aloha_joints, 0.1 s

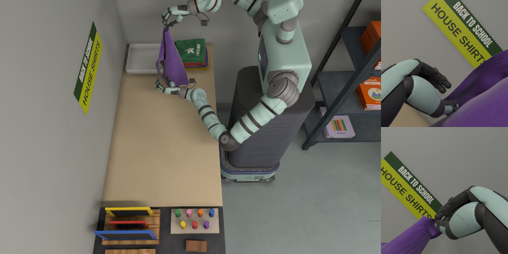R joints 109 50 -61 109 81 -105 110, 520 -35 1353, 57 5 -82, 82 8 57, 0, tips 13 35 102, 18 45 104, 3 45 104. L joints 46 35 -59 101 122 56 -8, 571 20 1074, 56 -82 12, -82 -57 -1, 23, tips 13 -22 104, 17 -57 105, 4 -58 105. Torso joints 308. Base. Camera 415 937 2129, 1 -52 -86, -100 1 -1
[0.795, 0.602, -1.024, 1.770, 2.126, 0.982, -0.141, 0.29, 0.013, -0.022, 0.104, 0.017, -0.057, 0.105, 0.004, -0.058, 0.105, 1.905, 0.880, -1.072, 1.909, 1.413, -1.839, 1.918, 0.00, 0.013, 0.035, 0.102, 0.018, 0.045, 0.104, 0.003, 0.045, 0.104, 0.308, 0.000, 0.000, 0.000]

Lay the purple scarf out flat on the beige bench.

[0.808, 0.587, -1.024, 1.751, 2.134, 0.980, -0.144, 0.28, 0.012, -0.022, 0.105, 0.017, -0.057, 0.105, 0.004, -0.058, 0.105, 1.905, 0.880, -1.072, 1.909, 1.413, -1.839, 1.919, 0.00, 0.015, 0.049, 0.096, 0.017, 0.035, 0.099, 0.004, 0.041, 0.102, 0.308, 0.000, 0.000, 0.000]
